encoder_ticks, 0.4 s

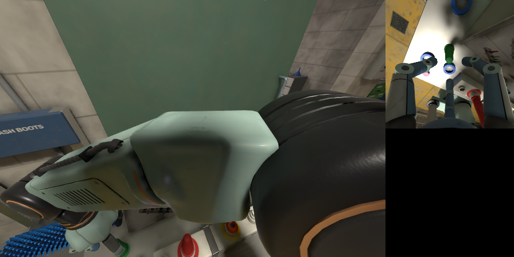R joints -55 8 102 -11 64 143, 264 346 127, 0 -1 -100, 10 -99 1, 56, tips 0 -36 146, 31 18 147, -31 18 147. Torso joints 127. Base. Camera 71 179 574, 77 -29 -56, -36 -93 0
1425,2137,3209,1921,2778,3680,56,0,-36,146,31,18,147,-31,18,147,127,0,0,2048

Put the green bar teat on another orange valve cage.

1427,2147,3210,1920,2763,3682,56,0,-36,146,31,18,147,-31,18,147,127,0,0,2048
